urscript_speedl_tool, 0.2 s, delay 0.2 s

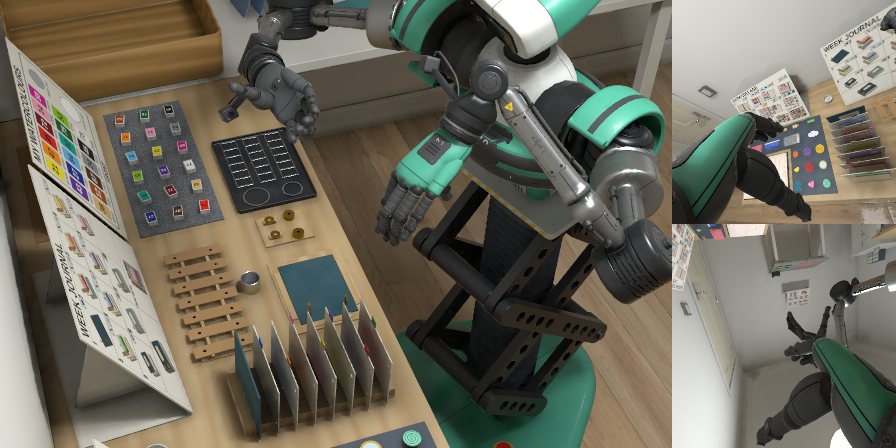R -97 1049 1310, -25 -55 -80, 78 37 -50, 96, tips 15 -12 123, 21 106 124, 4 106 125, -13 107 122, -28 104 102. L 121 1102 1152, 0 100 0, 79 0 61, 96, tips 15 12 123, 21 -106 124, 4 -106 125, -13 -107 122, -28 -104 102. Base. Camera 1553, 1 70 71, 100 -1 0

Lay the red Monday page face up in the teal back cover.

speedl(in_tool([0.158, -0.070, -0.031, 0.70, 1.37, 2.05]), a=5) # right
rq_move(0) # right
set_thumb([0.000, 0.000, 0.000]) # right
set_index([0.000, 0.000, 0.000]) # right
set_middle([0.000, 0.000, 0.000]) # right
set_ring([0.000, 0.000, 0.000]) # right
set_little([0.000, 0.000, 0.000]) # right
speedl(in_tool([0.000, 0.000, 0.000, 0.00, 0.00, 0.00]), a=5) # left
rq_move(0) # left
set_thumb([0.000, 0.000, 0.000]) # left
set_index([0.000, 0.000, 0.000]) # left
set_middle([0.000, 0.000, 0.000]) # left
set_ring([0.000, 0.000, 0.000]) # left
set_little([0.000, 0.000, 0.000]) # left
set_base([0.000, 0.000, 0.00])
